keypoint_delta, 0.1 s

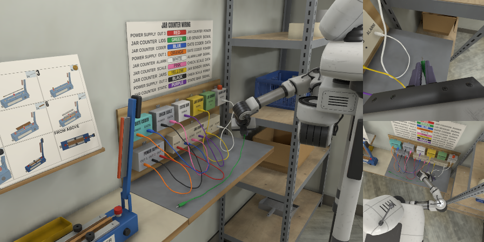R 306 541 1425, 22 72 66, 97 -11 -20, 10. Base. Camera 654, 0 32 95, 100 1 0

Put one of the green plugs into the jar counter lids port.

R480474510490500500470500511 B500500500
